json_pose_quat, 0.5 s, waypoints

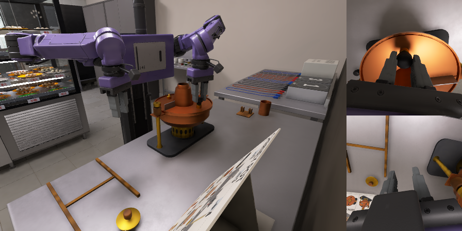R 430 -340 222, 1 0 -100, -45 89 0, 32. L 508 -31 215, 0 1 -100, -25 -97 -1, 29. Base. Camera 970 -562 455, -70 59 -41, 65 76 -2
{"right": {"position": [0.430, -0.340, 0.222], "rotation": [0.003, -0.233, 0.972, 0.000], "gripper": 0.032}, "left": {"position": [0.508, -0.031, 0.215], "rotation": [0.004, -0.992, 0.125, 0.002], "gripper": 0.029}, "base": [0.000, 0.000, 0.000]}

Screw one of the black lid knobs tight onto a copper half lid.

{"right": {"rotation": [0.001, -0.235, 0.972, 0.000]}, "left": {"position": [0.508, -0.031, 0.214], "rotation": [0.003, -0.749, 0.663, 0.005], "gripper": 0.000}}
